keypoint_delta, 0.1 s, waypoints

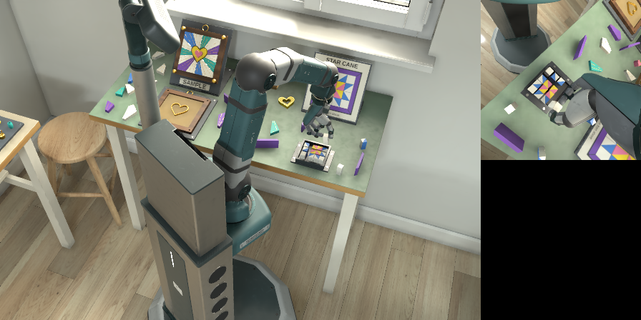R 272 1248 1200, 57 80 -21, -75 60 28, 2, tips 19 32 123, 18 58 108, 5 40 64. Base. Camera 2108, 0 75 66, 100 0 0

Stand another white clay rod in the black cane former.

R500508500497503501503497499t501504499i500499499m500501501
